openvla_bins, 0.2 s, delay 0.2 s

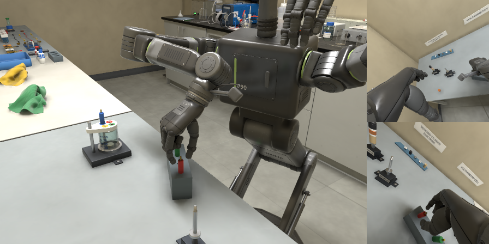R -7 84 754, 1 91 42, -85 23 -48, 16, tips 15 24 124, 15 68 125, 6 43 74, -10 40 66, -21 39 59. L 215 -162 569, 1 90 43, 62 -34 71, 96, tips 15 12 123, 21 -106 124, 4 -106 125, -13 -107 122, -28 -104 102. Base. Camera 504, -1 -91 -42

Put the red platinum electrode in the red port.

128 128 128 128 128 128 20 128 130 128 128 126 128 128 128 128 128 128 128 128 128 128 128 128 128 128 128 128 255 128 128 128 128 128 128 128 128 128 128 128 128 128 128 128 128 128 128
